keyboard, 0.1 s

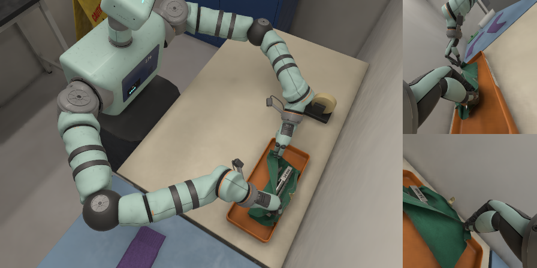R 193 811 254, 27 96 5, 90 -24 -35, 0, tips 9 40 104, 15 39 104, 1 42 107. L 233 826 431, -8 96 -25, 28 26 92, 0, tips 12 -32 105, 14 -42 105, 4 -38 105. Base. Camera 883, -1 85 52, 100 1 0

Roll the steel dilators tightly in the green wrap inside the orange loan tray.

R> f1 s1 L> d3 r2 s2 q1
